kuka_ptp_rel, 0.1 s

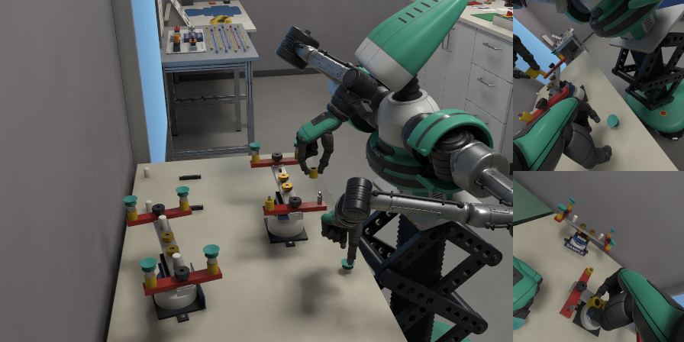R joints 137 1 -88 102 91 -98 108, 369 128 229, -1 -1 -100, 99 -15 -1, 5, tips 17 33 124, 16 63 125, 6 45 62, -11 43 56, -22 41 51. L joints 81 93 -67 123 128 -79 -71, 343 273 87, 0 0 -100, 16 99 0, 29, tips 15 -16 124, 15 -77 125, 7 -43 74, -10 -40 66, -21 -39 59. Torso joints 196. Base. Camera 788 1196 786, -23 -87 -44, -96 27 -3

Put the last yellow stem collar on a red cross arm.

R: PTP_REL {A1 0.89, A2 -1.34, A3 -1.46, A4 -0.62, A5 0.78, A6 1.56, A7 0.76}
R: GRIP(0.0)
